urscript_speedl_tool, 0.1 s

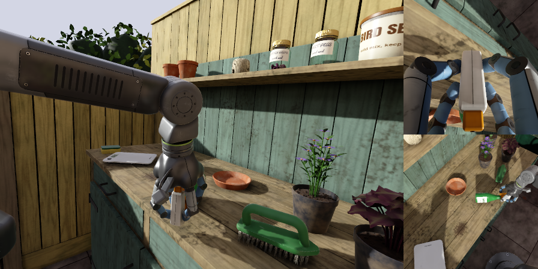R -33 232 414, 5 96 28, -56 -21 80, 37, tips 0 -23 146, 25 1 145, 2 30 146, -28 -1 145. Camera 288, 1 14 99, 100 -6 0

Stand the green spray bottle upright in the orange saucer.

speedl(in_tool([-0.079, 0.022, -0.104, 0.44, 0.46, -0.22]), a=5)
rq_move(218)
set_thumb([0.000, 0.000, 0.000])
set_index([0.000, 0.000, 0.000])
set_middle([0.000, 0.000, 0.000])
set_ring([0.000, 0.000, 0.000])
